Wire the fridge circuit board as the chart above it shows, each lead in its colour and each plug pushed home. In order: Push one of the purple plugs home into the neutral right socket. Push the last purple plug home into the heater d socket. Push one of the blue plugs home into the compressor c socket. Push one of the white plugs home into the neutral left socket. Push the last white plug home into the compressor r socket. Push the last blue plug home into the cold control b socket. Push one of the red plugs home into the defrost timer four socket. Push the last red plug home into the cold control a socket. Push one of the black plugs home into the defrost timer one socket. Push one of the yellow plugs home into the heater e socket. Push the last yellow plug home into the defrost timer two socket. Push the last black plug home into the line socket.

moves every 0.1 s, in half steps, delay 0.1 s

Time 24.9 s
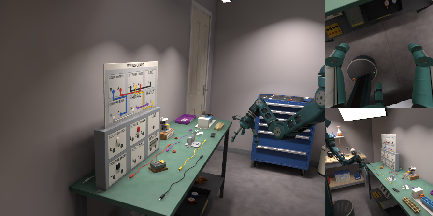C513 R635633632495599515595500532148t500416653i573542653m427542653e665598568

hold
R496500493505498503500t500506500i495497500m505497500
R487500483513496509500t500512500i490494500m510494500
R476498467523494514500t500511500i490494500m510494500
R469492449528492519500t500509500i491495500m509495500
R460488430530488525500t500506500i491495500m509495500
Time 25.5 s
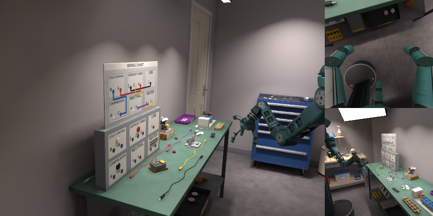C513 R631632628487596526594503535128t500427653i563536653m437536653e666605562

R449486417529484529500t500505500i491495500m509495500
R443484408525482530500t500505500i491495500m509495500
R443482408519480530500t500507500i491495500m509495500
R443480408514480529500t500508500i490495500m509495500
R443480410510480528500t500508500i490494500m510494500
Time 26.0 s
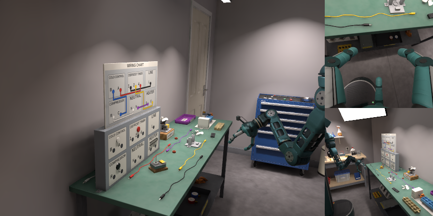C513 R616627605458580543584517551103t500437653i550529653m450529653e669620538

R443480410506478529500t500508500i490494500m510494500
R443480410502478529500t500508500i490494500m510494500
R443482410499478527500t500508500i490494500m510494500
R445482409497476528500t500508500i489494500m511494500
R446482413495476526500t500511500i489494500m511494500
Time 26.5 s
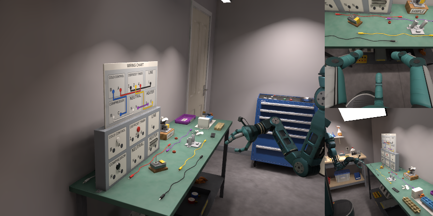C513 R598621577429562533563536568069t500450653i534520653m466520653e672626518

R448482419492478525500t500512500i489493500m511493500
R459486435491482519500t500512500i489493500m511493500
R472492452494486514500t500513499i495497499m505497499
R484494473496492509500t500513499i495497499m505497499
R493498491497496503500t500513500
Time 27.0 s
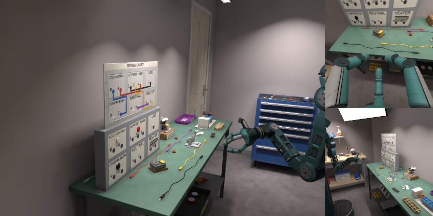C513 R588617561416551519546549574037t500469652i521512652m479512652e673627512

Rt500504498i491495497m509495497
Rt500516493i476486487m525486487
R500500500t500501500i499500500m501500500
Rt500513496i490494494m510494494 B500500497
Rt500495504i512507506m488507506 B501500489
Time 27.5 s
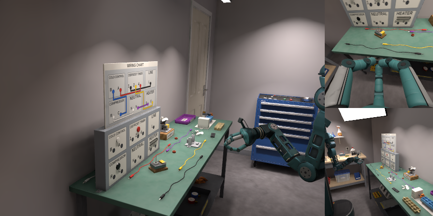C513 R588617561416551518546550574011t500482650i510506648m490506648e673627513

B503500477
R501500502 B505500465
B506500455
B506500446
R501500502 B507500438
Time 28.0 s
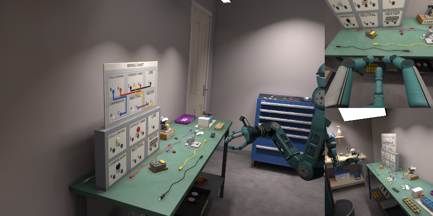C513 R596617577419551529555550567027t500478652i518511652m482511652e673627517

R503500501 B508499432
B509499427
B509499423
B510499421
B510499421
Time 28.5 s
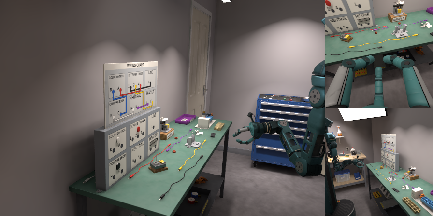C513 R618617604430551550572550549027t500478652i519511652m481511652e675627525

B510499423
B509499426
B508499430
B507499437
B507499445
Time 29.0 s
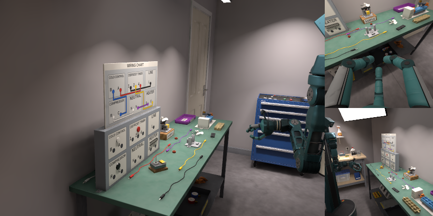C513 R643617622445551566581550530027t500478652i519511652m481511652e679627531

B506500453
B504500463
R498500499 B503500474
B502500485
R498500499 B502500495
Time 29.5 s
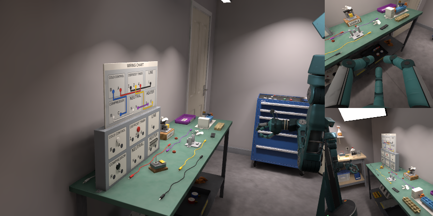C513 R659617629455551573585550518027t500478652i519511652m481511652e682627534

R498500499 B507500500
B515500501
B525500500
B534500500
B543500500
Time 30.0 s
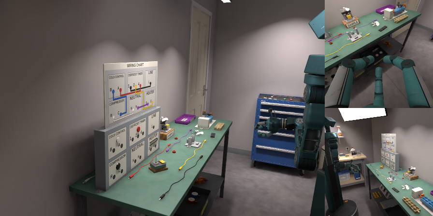C513 R657617638455551573585550517027t500478652i519511652m481511652e679627544

B550500500
B556500500
B561500500
B565500499
B568500499
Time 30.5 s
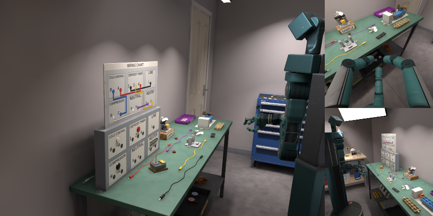C513 R648617664455551573585550517027t500478652i519511652m481511652e671627566

B569500499
B570500499
B568500499
B566500499
B562500498
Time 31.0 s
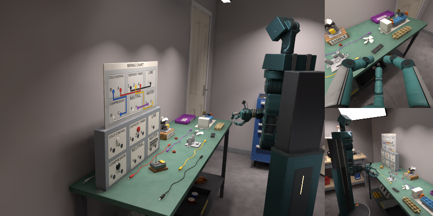C513 R636617701456551573585550517027t500478652i519511652m481511652e660627602

B558500498
B551500499
B544500499
B536500500
B528500500
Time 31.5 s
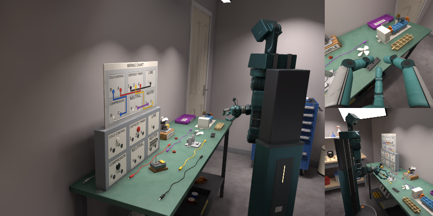C513 R627617729456551574585550516027t500478652i519511652m481511652e649627634

B519500500
B510500500
B503500503
B500500510
B501500521
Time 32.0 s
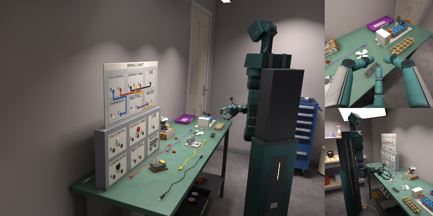C513 R624617734455551573585550517027t500478652i519511652m481511652e647627639

R497500501 B503500533
B504500544
R496502502 B505500553
B505500561
B506500567
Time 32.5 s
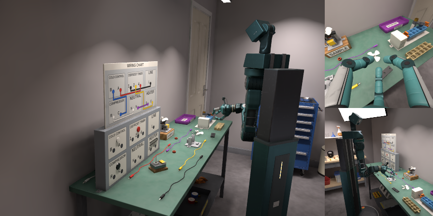C513 R606617730445551566581550529027t500478652i519511652m481511652e643627639

B506500573
R498500499 B506500576
B506500579
B507500580
B507500579
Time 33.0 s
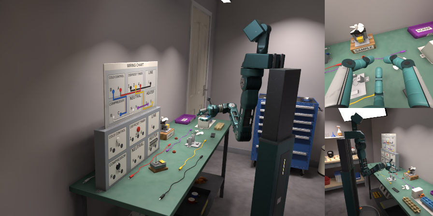C513 R573617716429551548570550551027t500478652i519511652m481511652e635627639

B507500577
B506500573
B506500568
B505500561
B505500552
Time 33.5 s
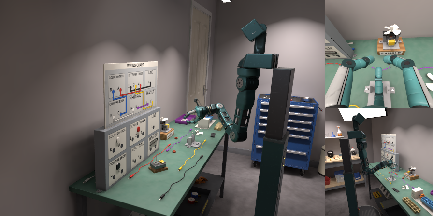C513 R545617692418551525552550569027t500478652i519511652m481511652e625627636

R501500502 B504500542
B503500532
B502500521
B501500510
R502498501
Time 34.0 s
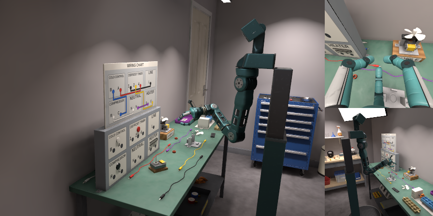C513 R536617681416551516545550574027t500478652i519511652m481511652e622627634

hold
hold
hold
hold
R486520485494488491500
R469544469487474483500
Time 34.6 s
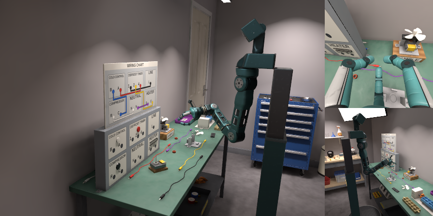C513 R536617681416552515544550574027t500478652i519511652m481511652e621627635

R454562459481460474500
R446574454476452465500
R444576455471452460500
R449568458469456461500
R459556463469462461500
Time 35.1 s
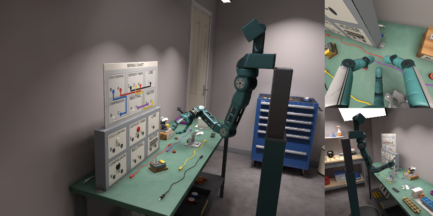C513 R525634670433570477531555578027t500478652i519511652m481511652e609623648

R466546468469466463500
R475538476472474466500
R485536481476482471500
R493538488485490481500
R498536492494496491500
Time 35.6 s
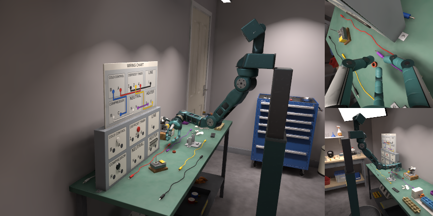C513 R518647661469575442529566569027t500478652i519511652m481511652e589611661

R501522496
hold
R500500500500500500500
R501500502
hold
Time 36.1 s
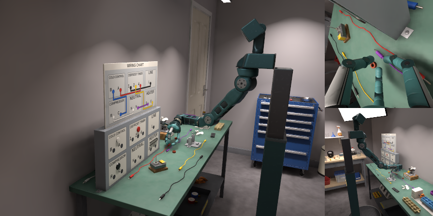C513 R517651659473574439530567568027t500478652i519511652m481511652e586608663

hold
Rt500510500
Rt500529488
Rt500535477
Rt500535468
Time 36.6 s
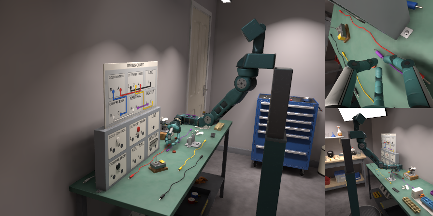C513 R517651660473574439530567568014t500503642i519511652m481511652e586608663

Rt500527468
hold
Rt500507485
hold
hold
